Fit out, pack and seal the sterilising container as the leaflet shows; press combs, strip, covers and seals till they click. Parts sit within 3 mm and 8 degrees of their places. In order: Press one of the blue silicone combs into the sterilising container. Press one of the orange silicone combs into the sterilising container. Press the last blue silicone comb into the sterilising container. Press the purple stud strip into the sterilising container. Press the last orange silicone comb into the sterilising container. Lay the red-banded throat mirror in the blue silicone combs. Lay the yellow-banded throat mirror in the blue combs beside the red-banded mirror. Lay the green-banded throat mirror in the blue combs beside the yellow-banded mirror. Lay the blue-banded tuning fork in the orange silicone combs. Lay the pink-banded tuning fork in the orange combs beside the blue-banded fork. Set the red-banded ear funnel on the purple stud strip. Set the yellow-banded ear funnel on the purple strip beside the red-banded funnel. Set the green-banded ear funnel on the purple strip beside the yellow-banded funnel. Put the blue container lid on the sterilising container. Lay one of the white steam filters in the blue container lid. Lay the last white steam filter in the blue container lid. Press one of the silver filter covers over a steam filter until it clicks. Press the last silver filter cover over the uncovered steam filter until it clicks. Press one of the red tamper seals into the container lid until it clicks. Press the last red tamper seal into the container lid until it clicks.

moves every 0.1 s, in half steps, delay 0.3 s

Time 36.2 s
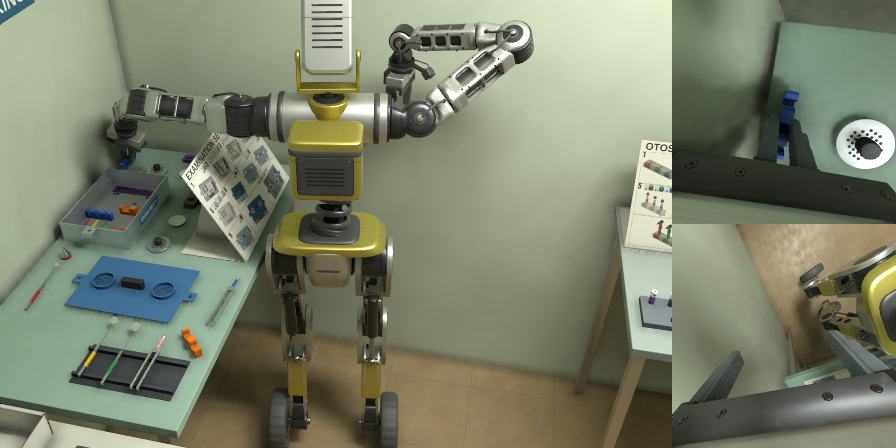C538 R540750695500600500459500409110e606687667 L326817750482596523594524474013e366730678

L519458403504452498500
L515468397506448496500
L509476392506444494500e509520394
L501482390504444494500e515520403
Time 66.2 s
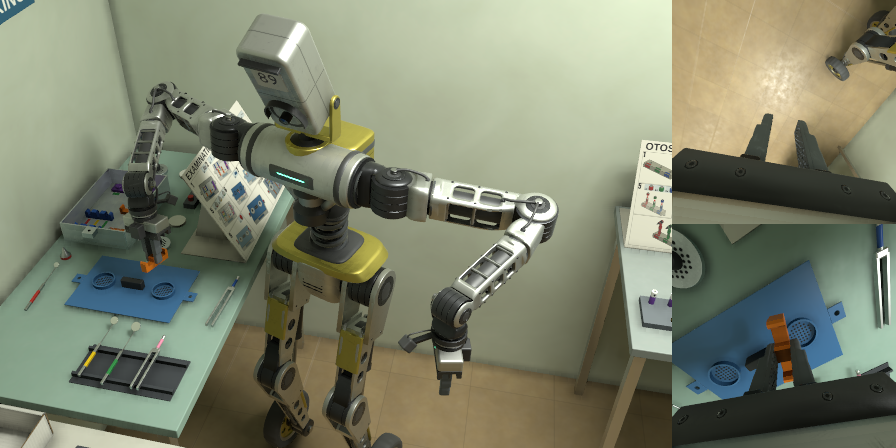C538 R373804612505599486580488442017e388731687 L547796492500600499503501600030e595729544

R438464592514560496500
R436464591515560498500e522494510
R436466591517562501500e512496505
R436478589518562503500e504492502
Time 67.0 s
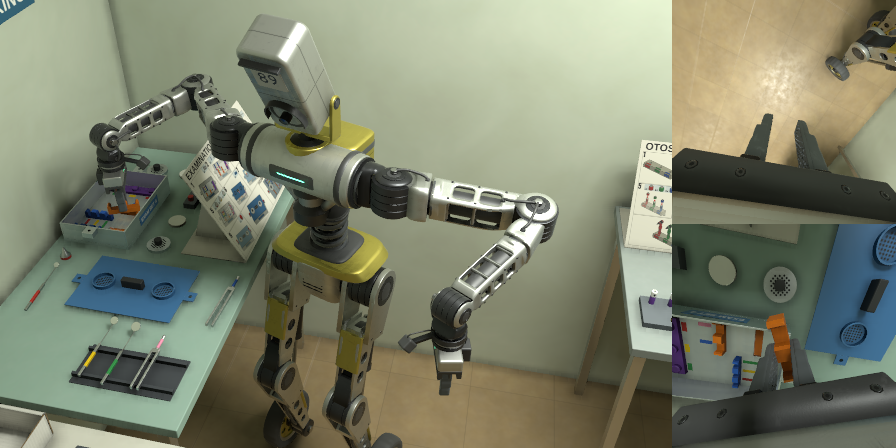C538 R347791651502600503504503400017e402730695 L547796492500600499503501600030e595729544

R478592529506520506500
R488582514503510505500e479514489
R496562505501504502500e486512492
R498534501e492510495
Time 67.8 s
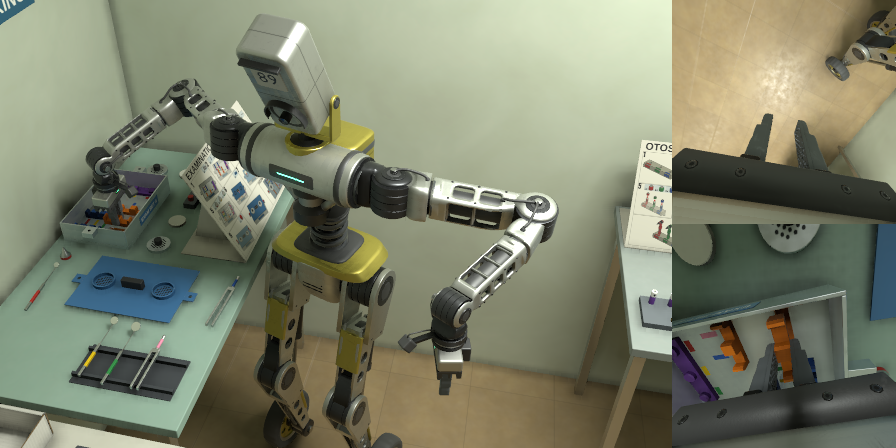C538 R339815663500599511475511404017e396733692 L547796492500600499503501600030e595729544

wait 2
R500510500
R498520501
R497522499
R500518500
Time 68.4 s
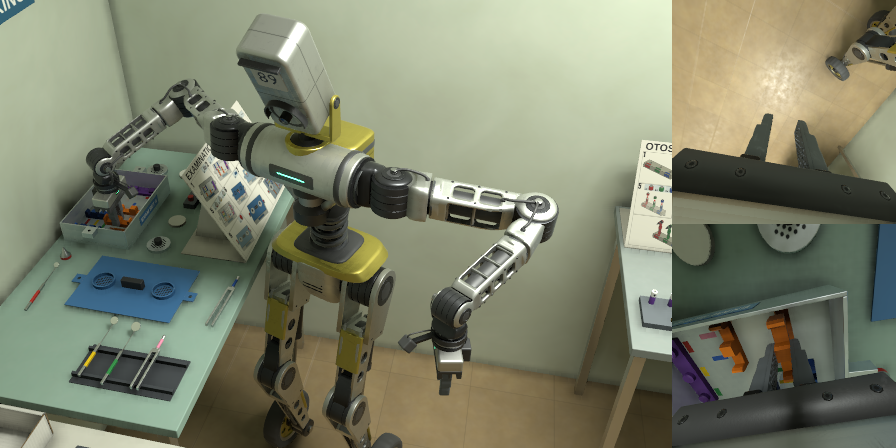C538 R339816663500599511475511404017e396733691 L547796492500600499503501600030e595729544

R503512501
R504508500
R510504497
R514504496
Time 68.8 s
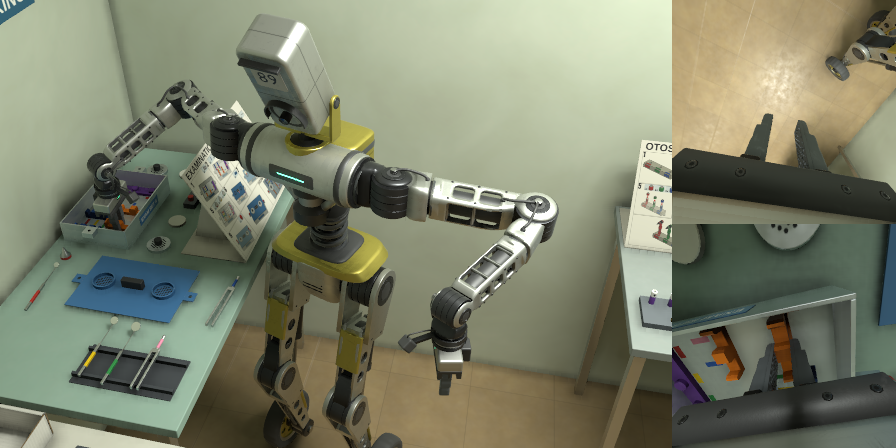C538 R339820663499599511475511404017e394734691 L547796492500600499503501600030e595729544

R511506498499500498500
R506508499499500494500
R504508495
R505508492498500497500
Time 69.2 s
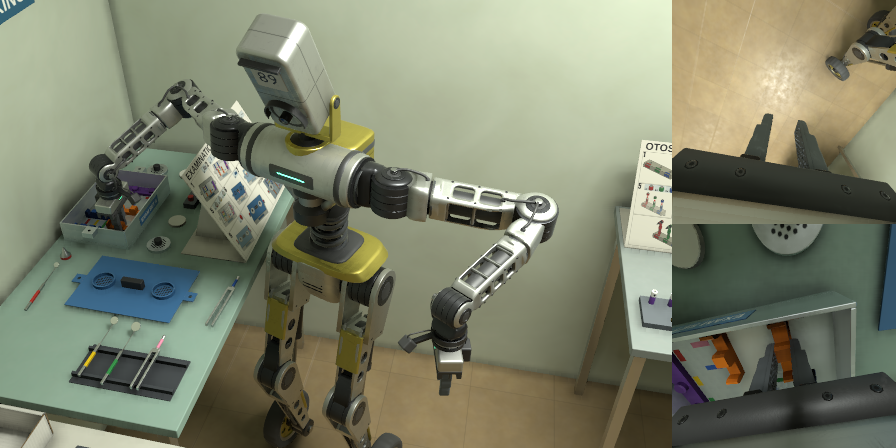C538 R340820662499599511475511404017e395733691 L547796492500600499503501600030e595729544

R505506492495500499500
R503506494491500501500
R504506495485500502500
R503504498483500503500e526514513
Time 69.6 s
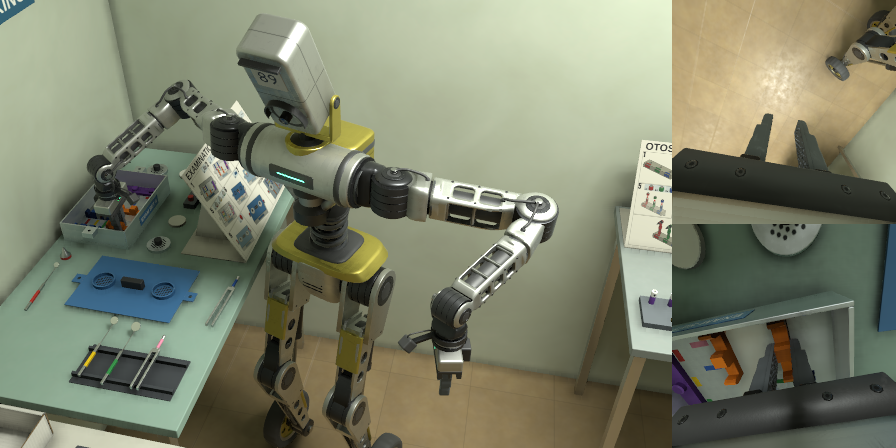C538 R339821662502599510476510403017e393733690 L547796492500600499503501600030e595729544

R503506498487500501500
R503510498
R502514496
R502518496
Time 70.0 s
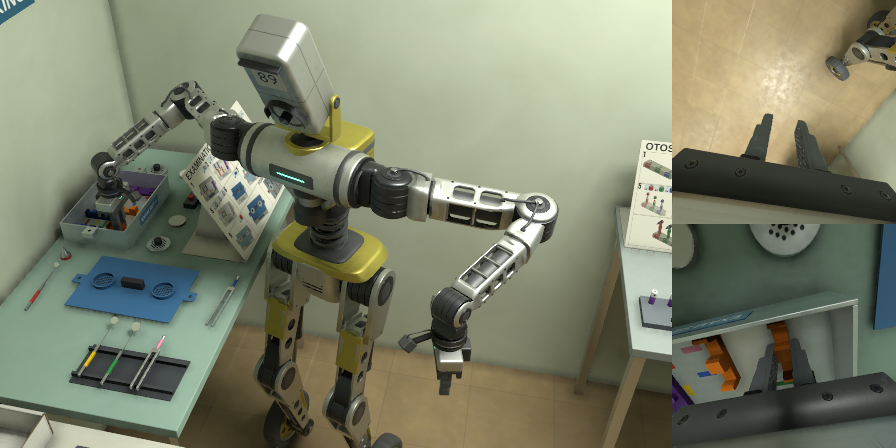C538 R339821662499600501476501403017e397735692 L547796492500600499503501600030e595729544

R502522496
R504522495
R504524495
hold
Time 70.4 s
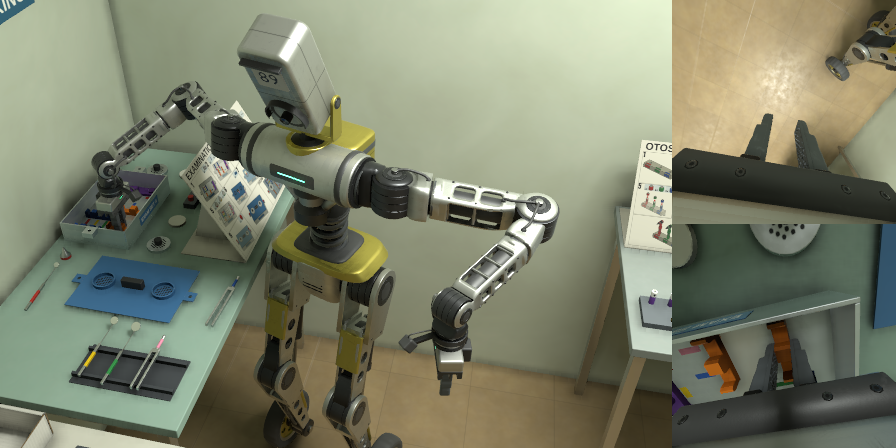C538 R339821662499600501476501403017e397735692 L547797492500600499503501600030e595729544

hold
R503512498500500500500
R502502499
R500500500
R500500500500500500511
hold
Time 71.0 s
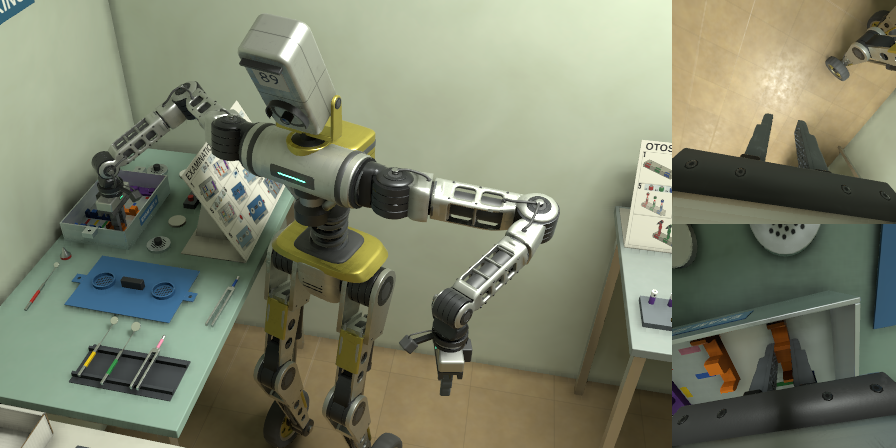C538 R339821662499600501476501403017e397735692 L547797492500600500503500600030e595729544

hold
hold
R502496499
R501478497
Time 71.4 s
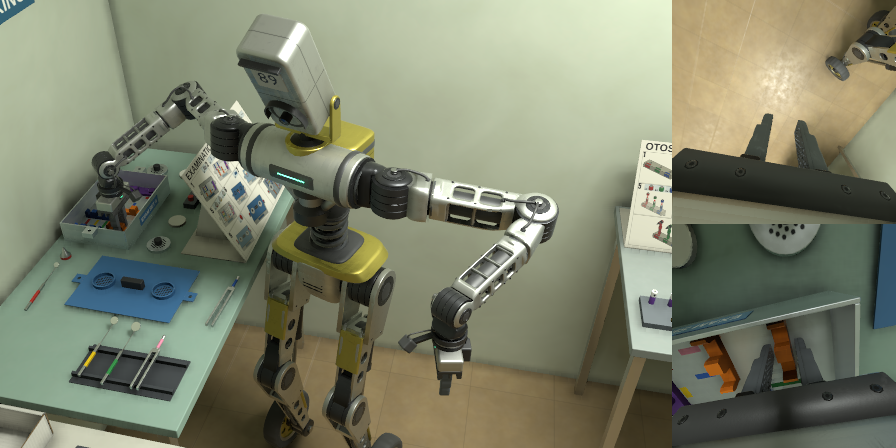C538 R339822662499600501476501403028e397735692 L547796492500600499503501600030e595729544

R498456497500498500500e510494506
R488436484500486500500e504494502
R477426465500474500497e484490493
R461440442502456499500e457486479
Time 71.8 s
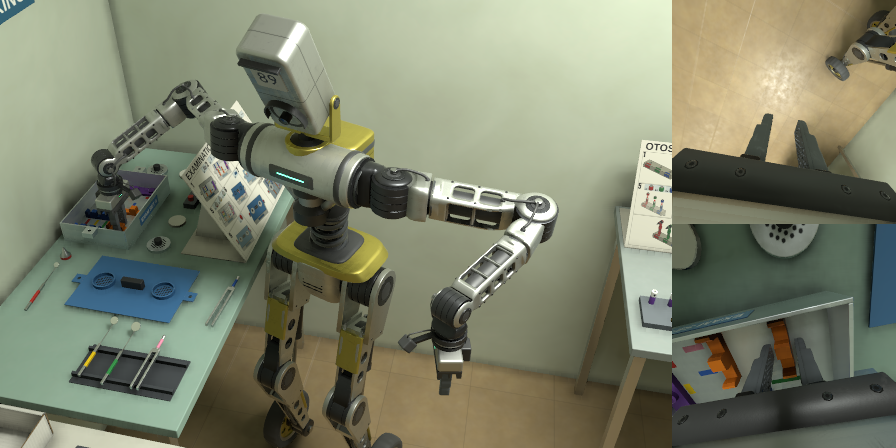C538 R339817662499600501476501403028e398734693 L547796492500600499503501600030e595729544

R448464424502442499500e433494461
R442490414499436498500
R440504410499434498500
R442512409500434500500
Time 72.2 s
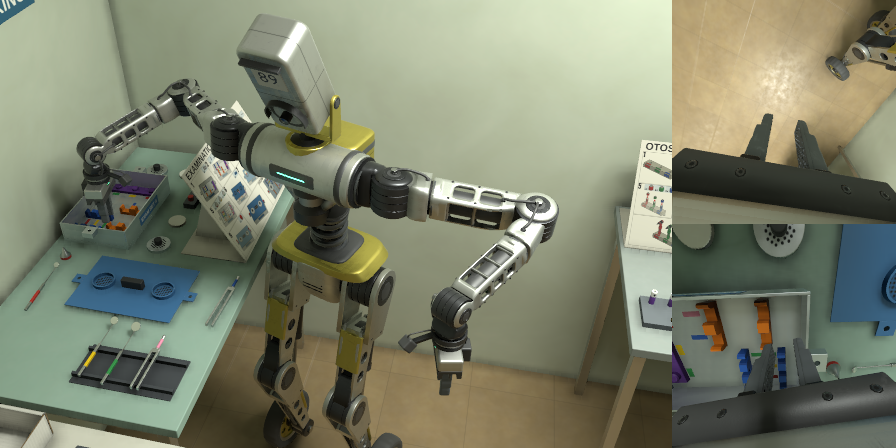C538 R332805650499600501506501400025e391732689 L547796492500600499503501600030e595729544

R443514411500434500500
R441516412500434500500
R439516413500432500500
R441516412498432501500
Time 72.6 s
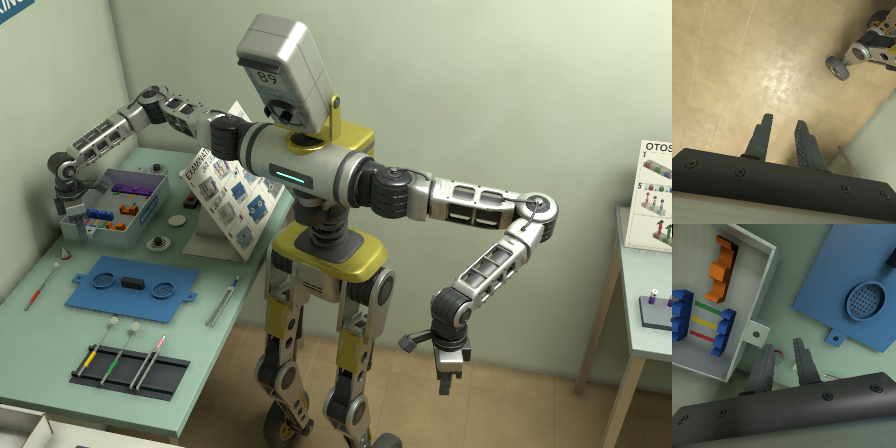C538 R319806631500600501552501414025e374730674 L547796492500600499503501600030e595729544

R444514412498434501500
R446514416500436500500
R448514424500442500500
R460512440498456501500
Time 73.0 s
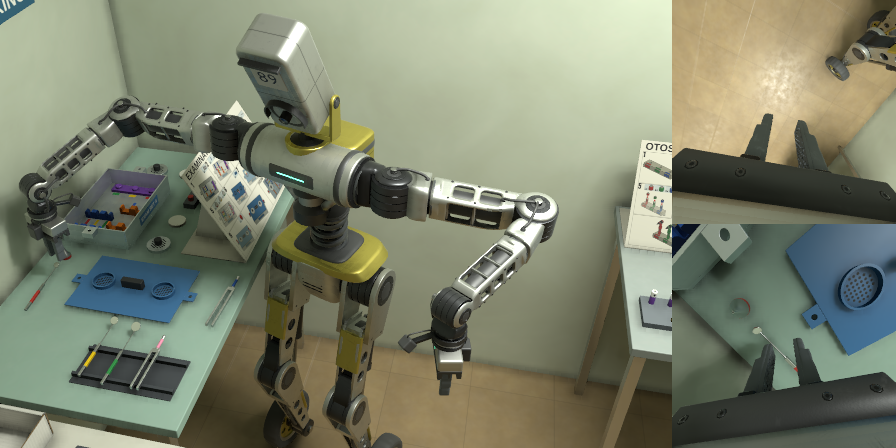C538 R307810613500600500586500449025e361728652 L547796492500600499503501600030e595729544

R473510462498470501500
R485506483501484502500
hold
hold
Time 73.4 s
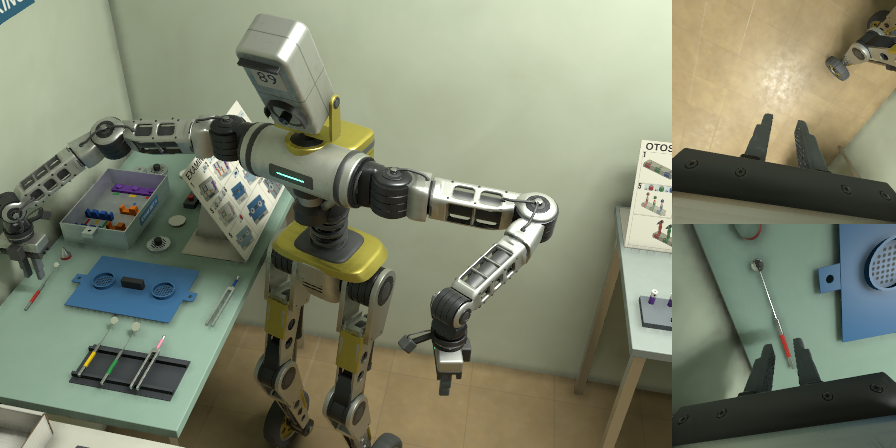C538 R298812600500600500598500480025e357732634 L547796492500600499503501600030e595729544

hold
R500500500
R500502500
R500516500
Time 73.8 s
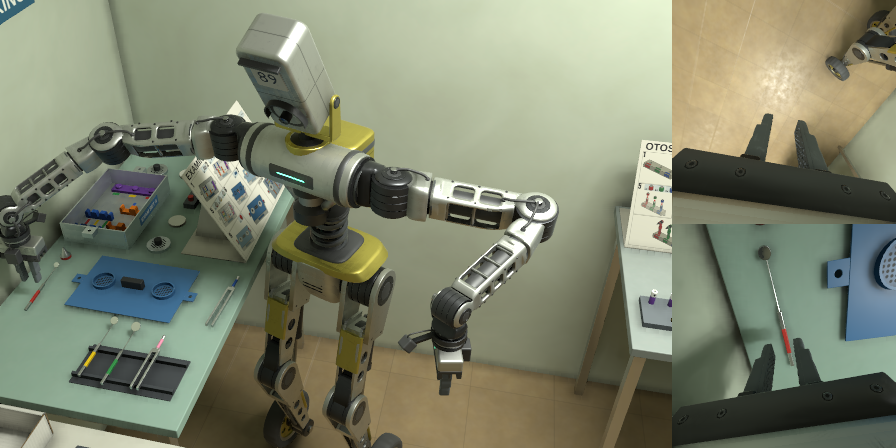C538 R298813599500600500598500483025e357732632 L547796492500600499503501600030e595729544

R502534499
R501546497499500498500
R499550498
R500542500
R500530500
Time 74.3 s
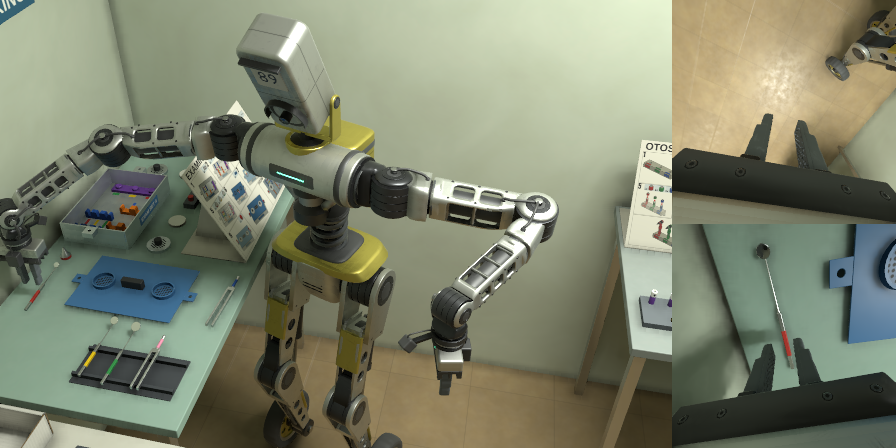C538 R298817599500600500598500483025e357736629 L547796492500600499503501600030e595729544

R500514500
hold
R500500500
R500500500500500500475
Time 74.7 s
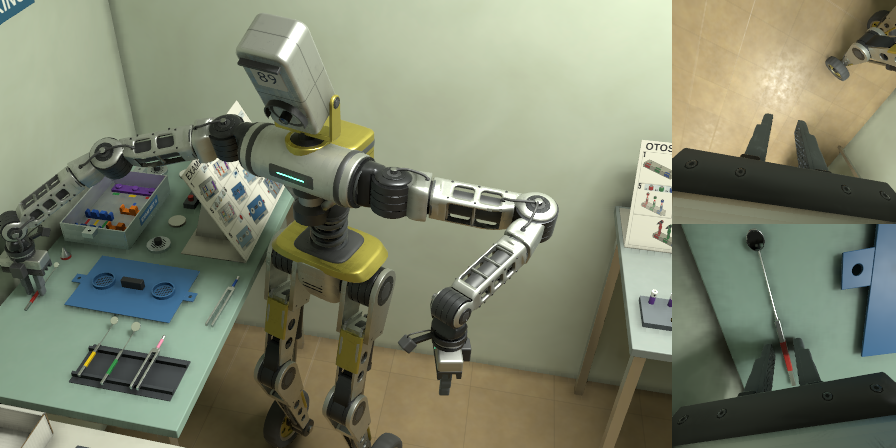C538 R298825599501600500598499482025e358740626 L547796492500600499503501600030e595729544

hold
hold
hold
hold
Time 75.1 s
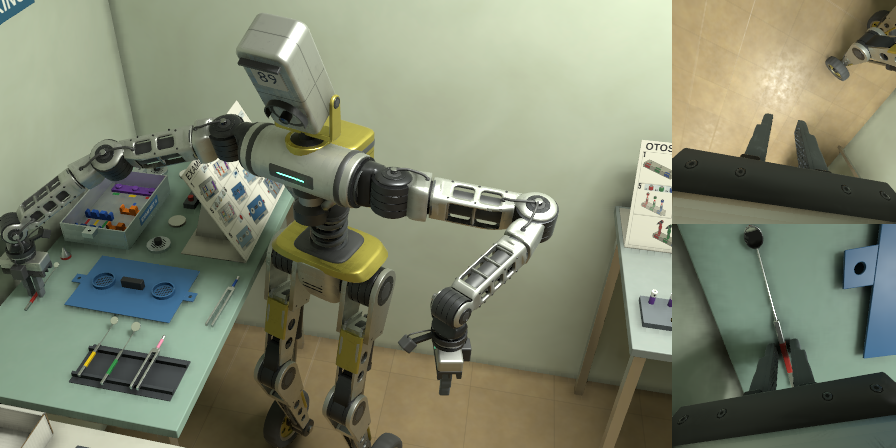C538 R298825599500600500598500482006e358740626 L547796492500600499503501600030e595729544

hold
R501476502e495474512
R501448506498500501500
R505424525498502501500
R513418546497502502500
R522430573495502503500
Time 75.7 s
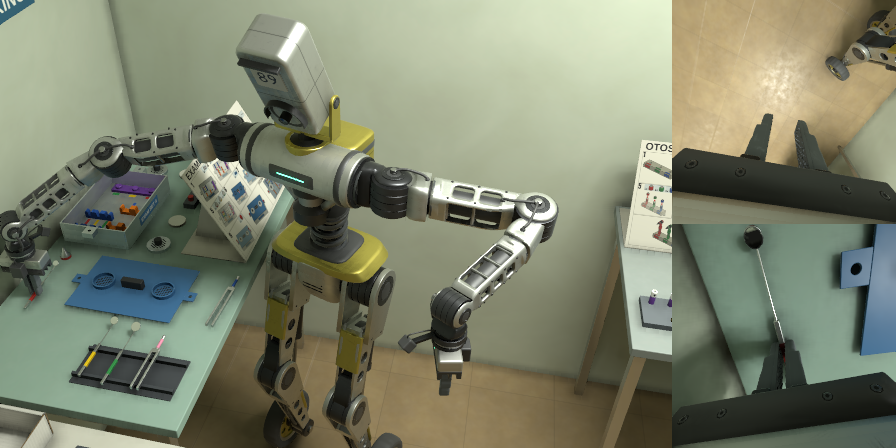C538 R298820599500600500598500483006e357735629 L546796492500600500503500600030e595729544

R529450592492502502500
R531472603492502502500
R530486606493500504500
R531492607495500503500
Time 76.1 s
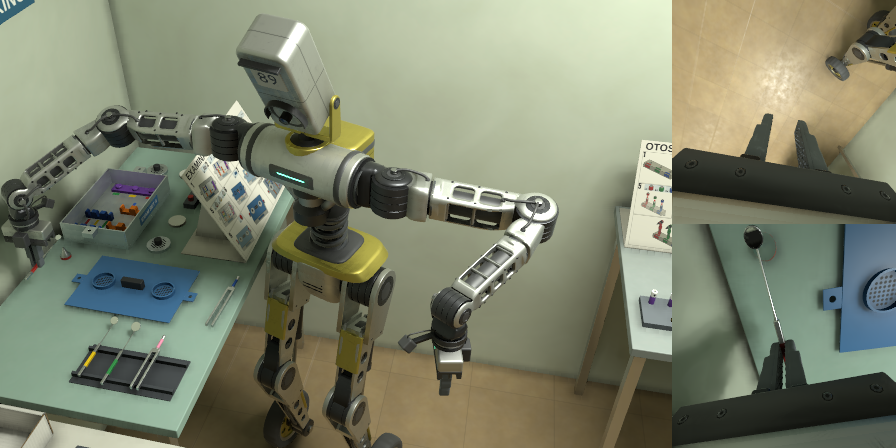C538 R302806613498600496598502481006e361727652 L547796492500600499503501600030e595729544

R530494610494502501500
R527498612e560518569
R523502614498502501500
R519506612503504501500
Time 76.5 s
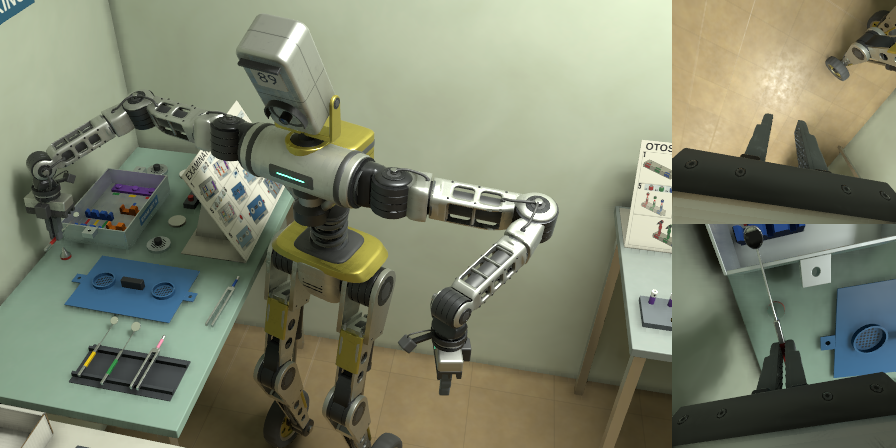C538 R308803636495599491598503480006e373730673 L547796492500600499503501600030e595729544

R513512613506504499500
R503526607511504496500
R496538595515506494500e490504492
R493544560513504495500e481510483
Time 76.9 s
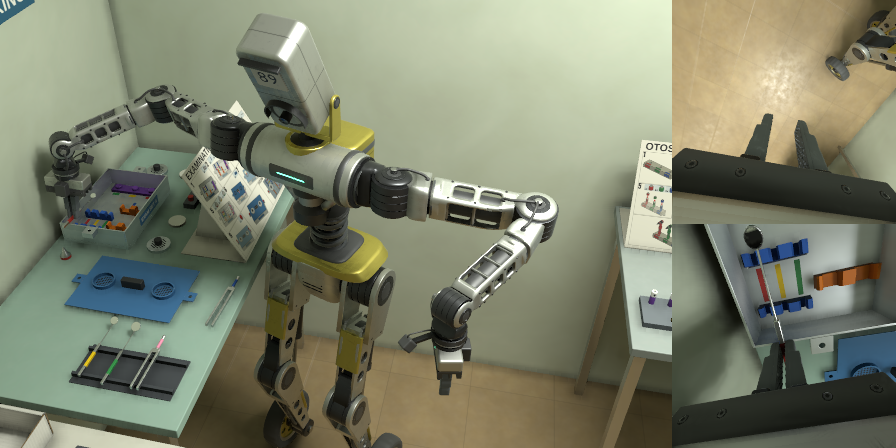C538 R313804660495600492597503478006e383732683 L547796492500600499503501600030e595729544

R496540528e484504484
R498524508e489498490
Re496502498
hold
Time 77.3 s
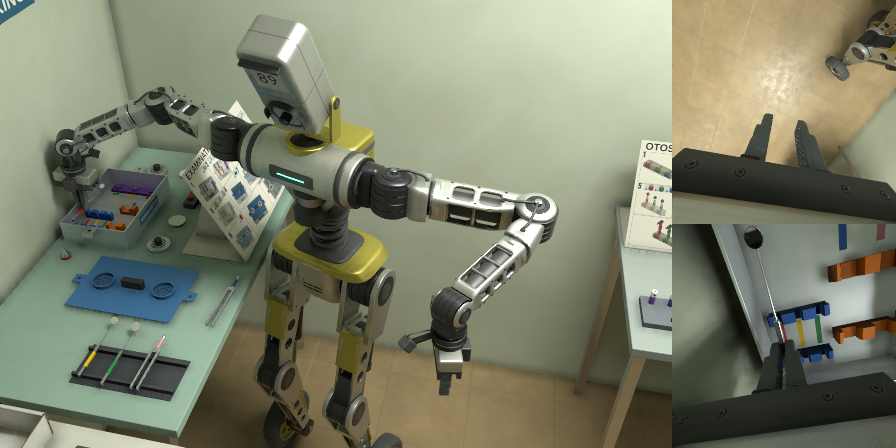C538 R312813674498600500597502476006e380733681 L546796492500600499503501600030e595729544

hold
R500514500502500499500
R500530500
R499532498
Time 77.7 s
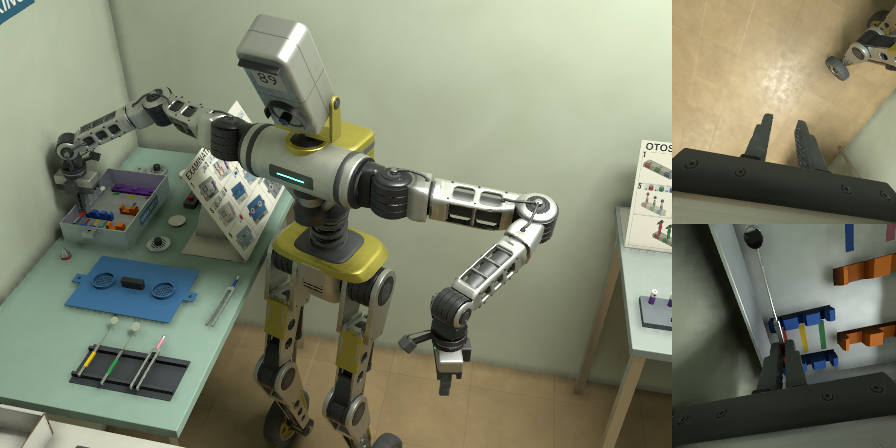C538 R312814674498600500597502476006e380733680 L547796492500600499503501600030e595729544

R500524500
R500512500
hold
hold
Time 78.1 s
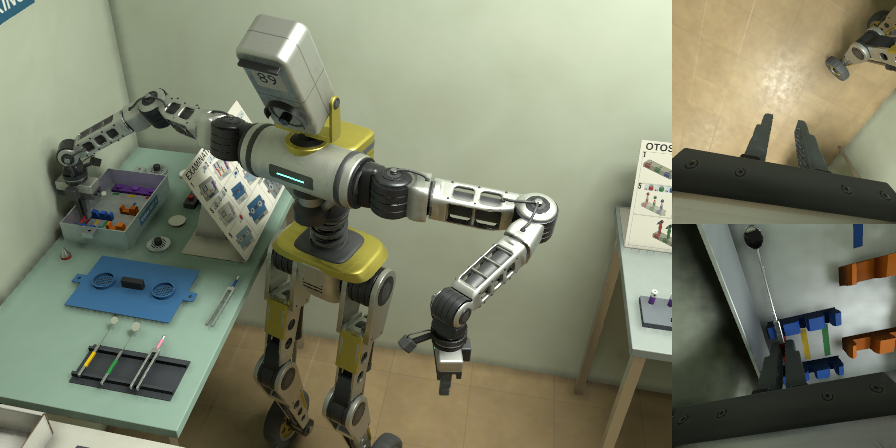C538 R312820674498600501597502476006e378734678 L546796492500600499503501600030e595729544

hold
R500500500500500500510
R501500502500500500508
hold
hold
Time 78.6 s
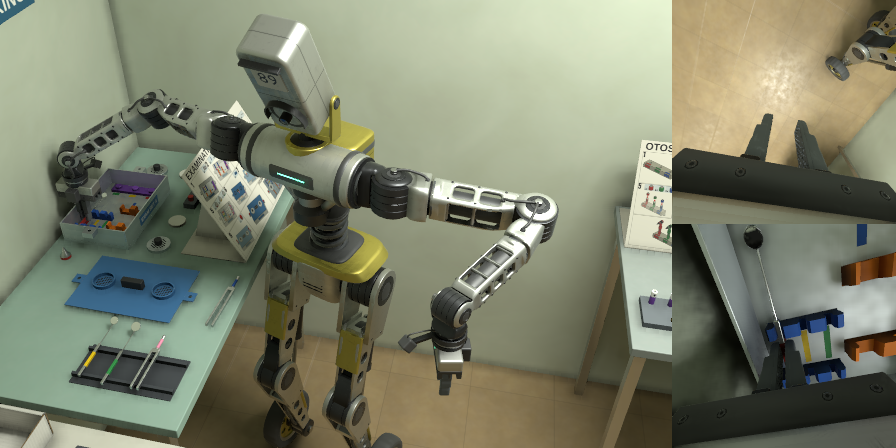C538 R312820674498600501597502476011e377734678 L547796492500600499503501600030e595729544

R501488497
R501466497
R506446483
R512434461
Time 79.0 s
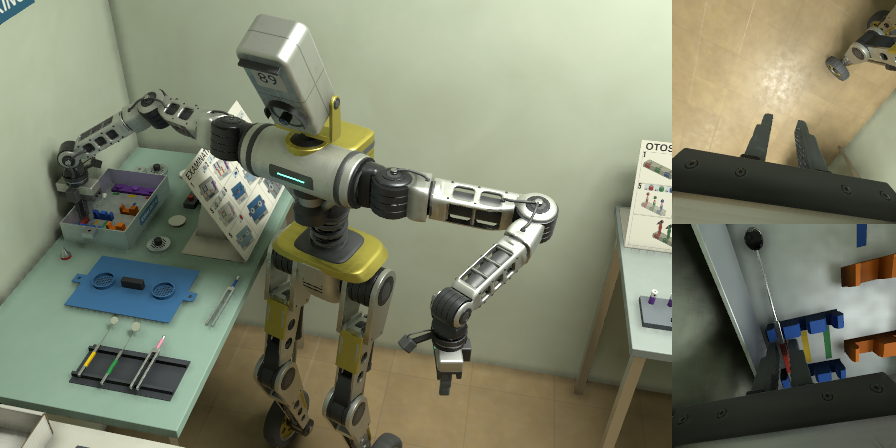C538 R312819674498600501597502476014e378734678 L546796492500600499503501600030e595729544

R519440433500500500512e520492518
R524460411e507498508
R528482398e496498498
R530496394e487494489
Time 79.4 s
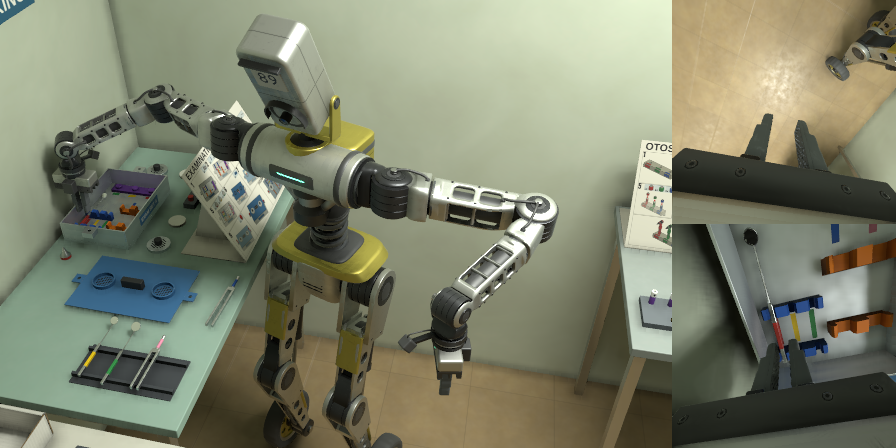C538 R314807666498600501597502476026e382731682 L547796492500600499503501600030e595729544

R529502392e480496482
R529504392e473500474
R530504394
R530504394
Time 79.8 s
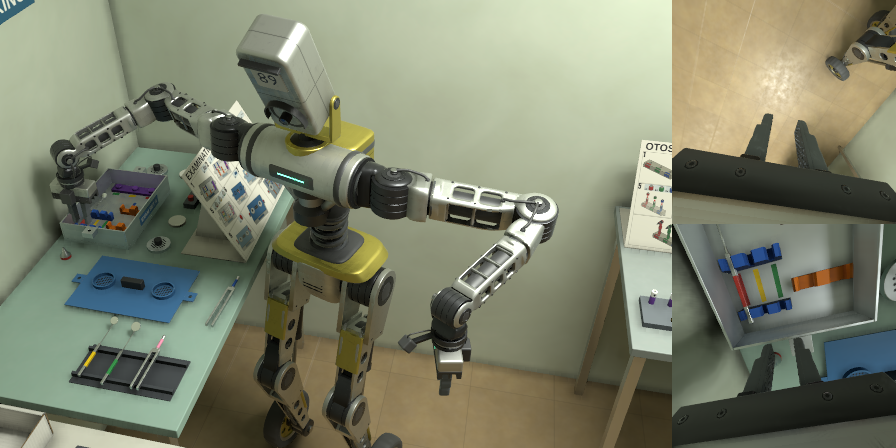C538 R320805644498600501597502476026e380731681 L547796492500600499503501600030e595729544

R530504394
R530502394
R530502394499500498500
R530502394
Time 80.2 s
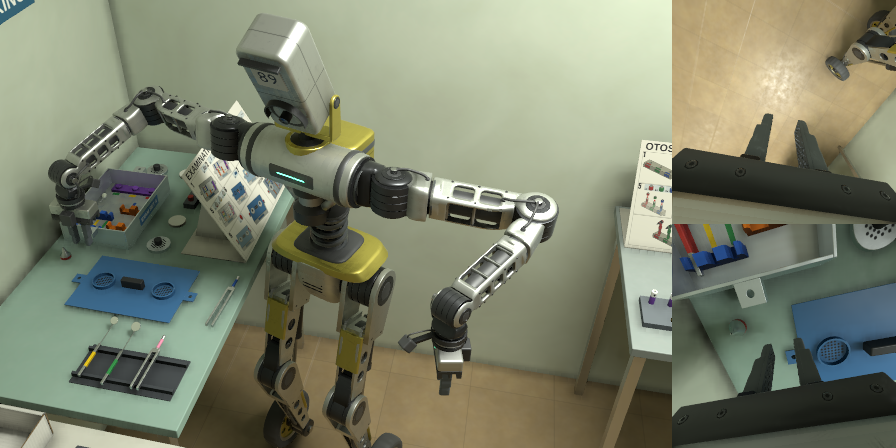C538 R327806622498600501597502476026e373729673 L547796492500600499503501600030e595729544

R527502393
R529502392
R530504394
R529504395
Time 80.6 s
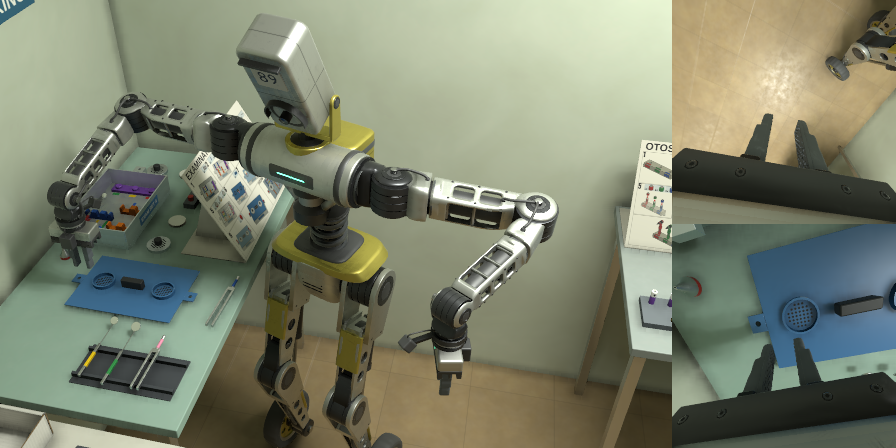C538 R333806599499600501597501476026e364728660 L547796492500600499503501600030e595729544

R529502395e474494409
R530502394e481494405
R530502394e489496402
R529504395
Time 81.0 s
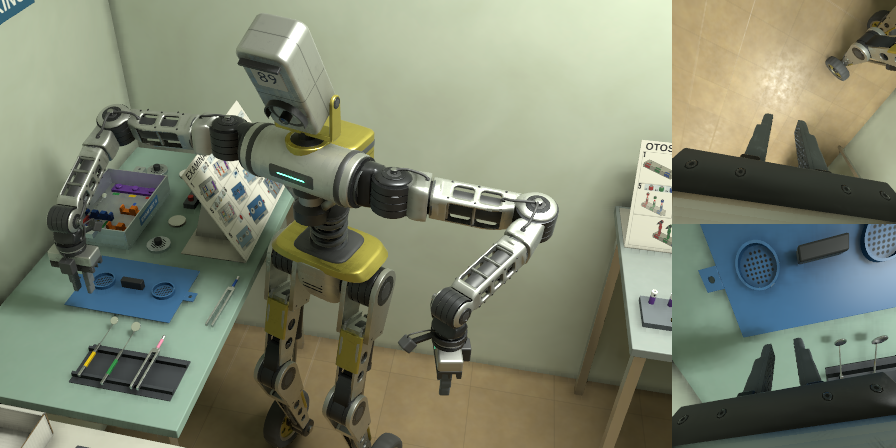C538 R339807576499600501597501476026e358727641 L546796492500600499503501600030e595729544

R528502398
R527502400499500498500
R523504417
R517506441
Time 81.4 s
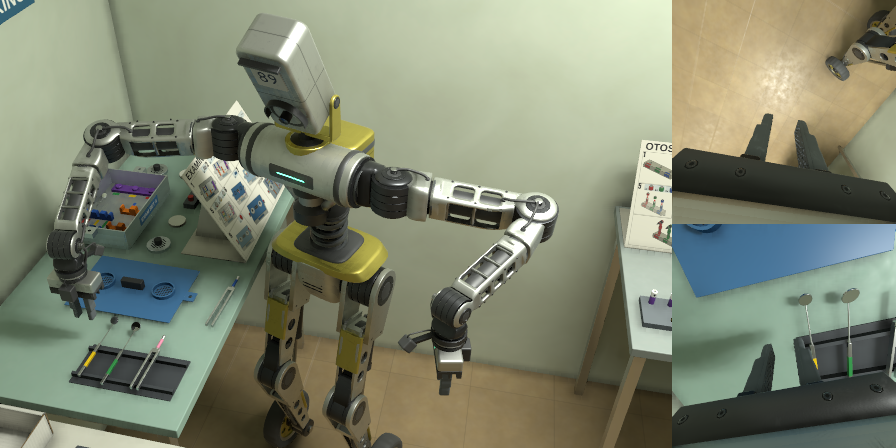C538 R345808554499600501597501476026e357727620 L547796492500600499503501600030e595729544

R510506466
hold
R501500497
hold
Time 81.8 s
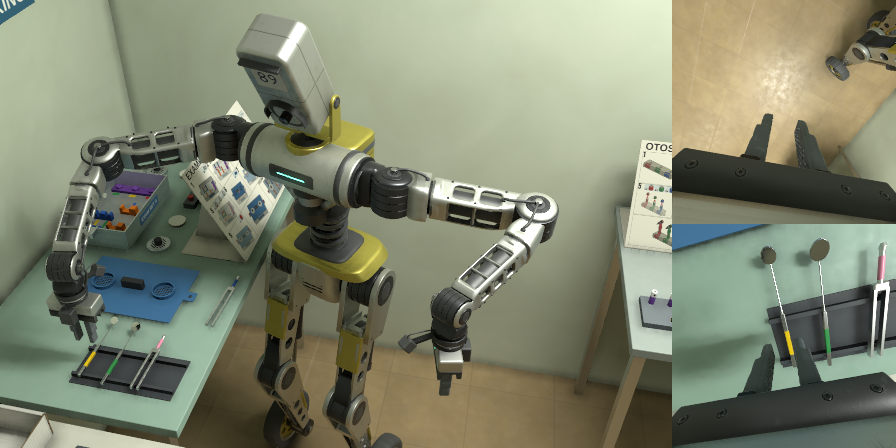C538 R349809541500600501597500476026e359729607 L547796492500600499503501600030e595729544

hold
R500518500
R500536500
R501548502
R500550500498502501500
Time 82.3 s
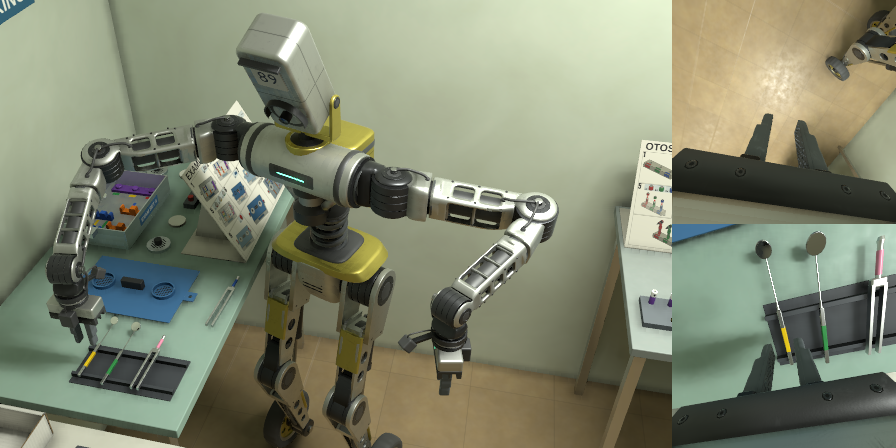C538 R349809540500600500597500476026e359730607 L547796492500600499503501600030e595729544

R500542500
R500530500
R500514500
hold
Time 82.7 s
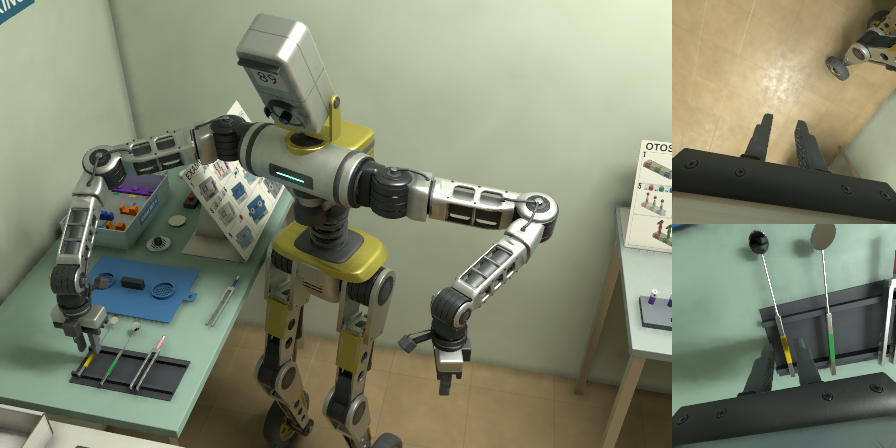C538 R350819540500600500597500475026e360734605 L547796492500600499503501600030e595729544

R500500500
R500500500500500500474
hold
hold
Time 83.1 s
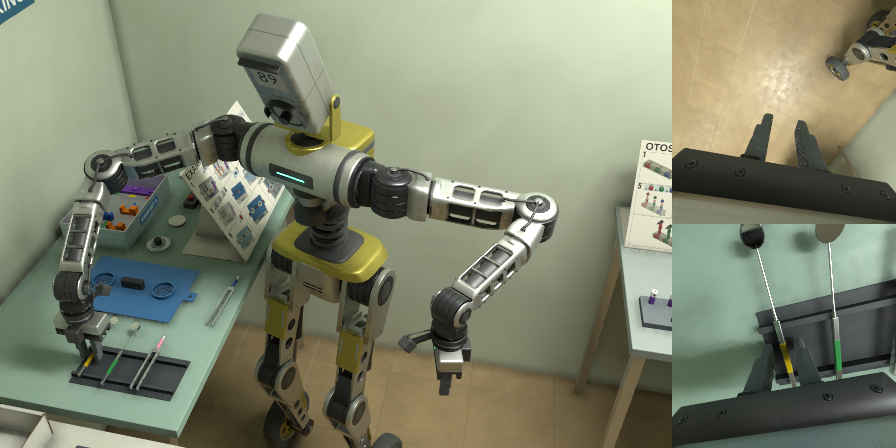C538 R349822540500600500597500475026e360735605 L547796492500600499503501600030e595729544

hold
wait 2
R497484511
R495470526
R485468558
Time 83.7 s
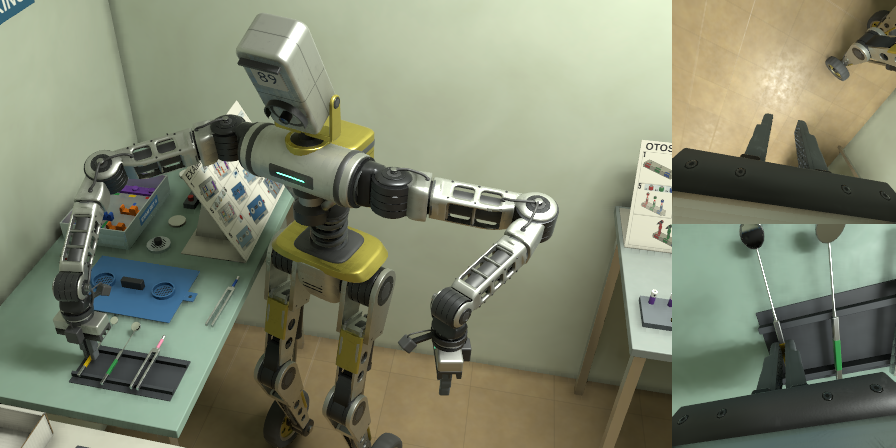C538 R349822540500600500597500475006e360735605 L547796492500600499503501600030e595729544

R481476586e482476580
R477482602e487476596
R476484605
R475484608
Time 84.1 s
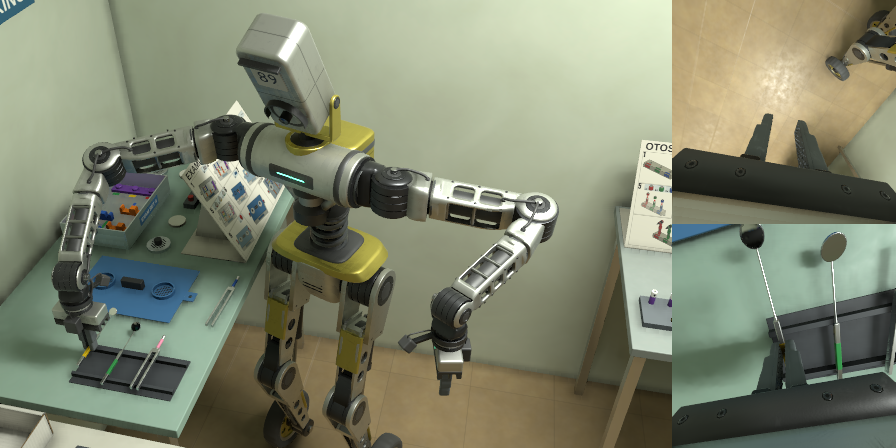C538 R347816549499600500597501475006e357731617 L547796492500600500503500600030e595729544

R475484608
R475484608
R474484606
R476484605502498499500
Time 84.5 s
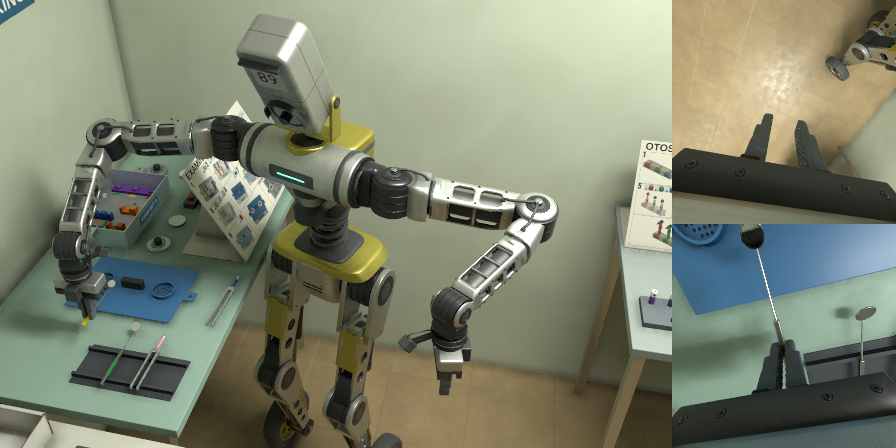C538 R342813571500600499597500475006e357728639 L547796492500600499503501600030e595729544

R476484605
R475484608
R475484608
R474484606
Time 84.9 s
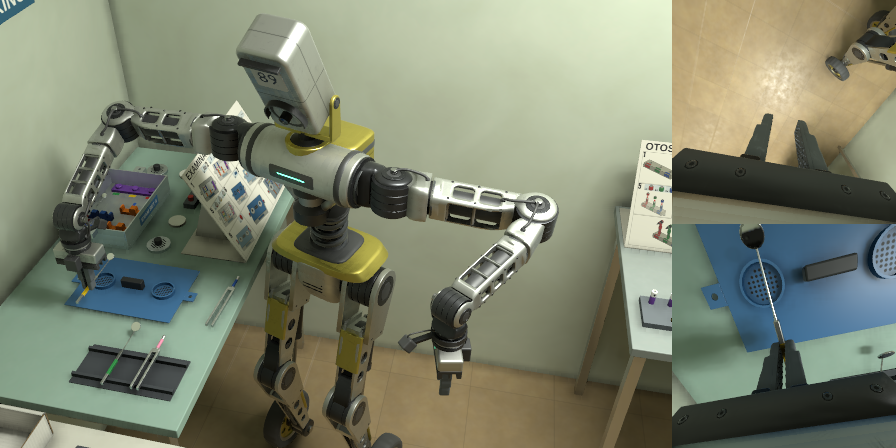C538 R337809594500600500597500476006e364728658 L547796492500600500503500600030e595729544

R476484605e548508562
R476484605e547510556
R474484606e549510552
R475486608500500500500
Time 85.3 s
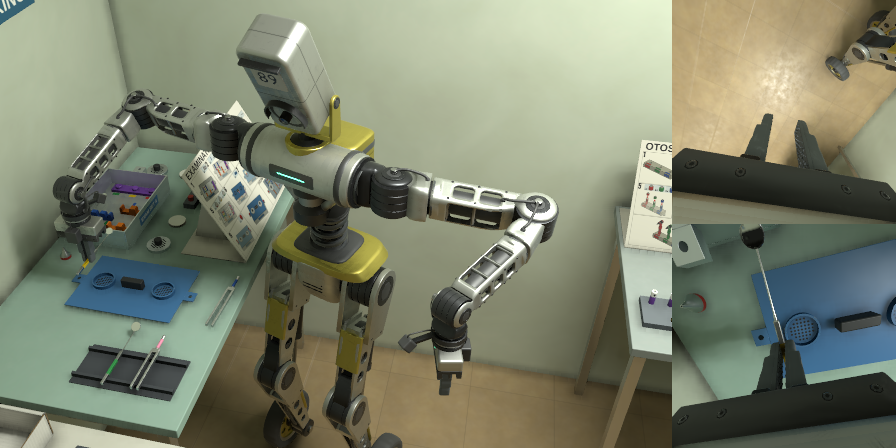C538 R332806616500600500597500476006e374729674 L547796492500600499503501600030e595729544

R475484608
R474484606
R474486606
R476498605e521504516
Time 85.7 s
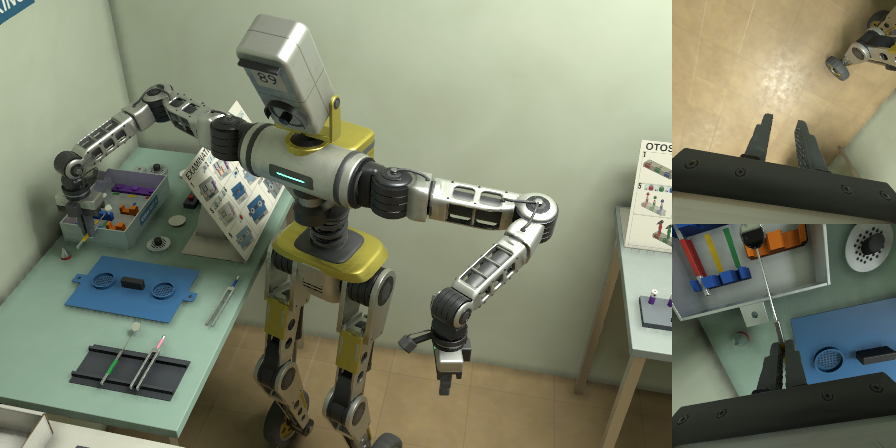C538 R327803639500600499597500476006e383731683 L547796492500600499503501600030e595729544

R477512602e515510510
R480538584e503512501
R484560560e490512492
R492560533
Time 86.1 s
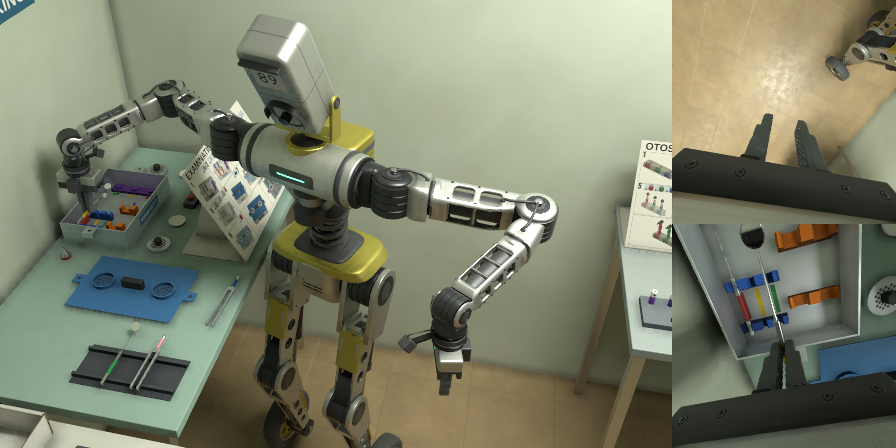C538 R321801662500600499597500476006e388731687 L547796492500600499503501600030e595729544

R495546512
R501526502
hold
hold
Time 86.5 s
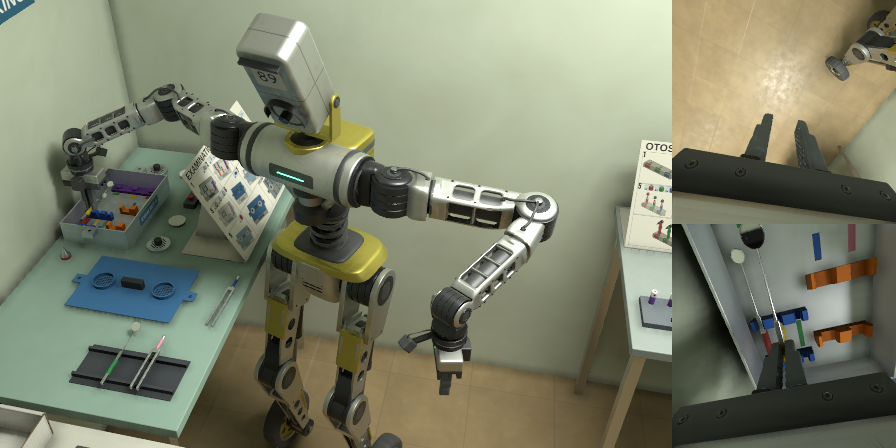C538 R319812673500600500597500476006e386733685 L546796492500600500503500600030e595728544

hold
R499516498
R497530499
R497530499
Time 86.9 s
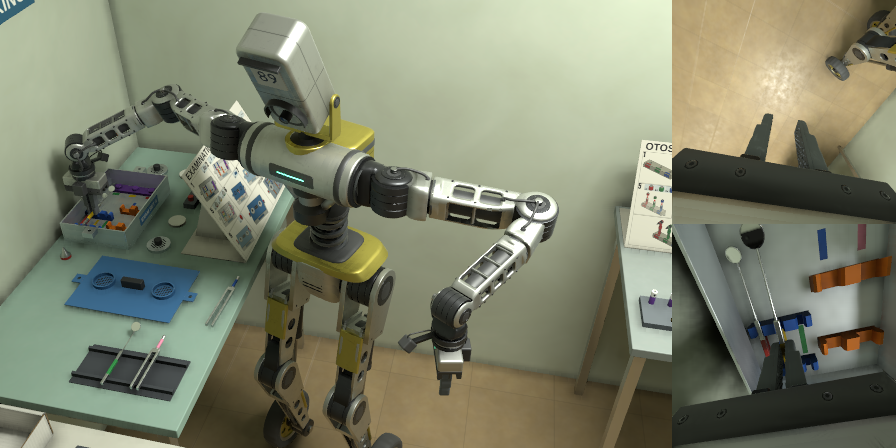C538 R319814673500600500597500476006e385734685 L547796492500600500503500600030e595728544

R500522500
R500512500
hold
hold
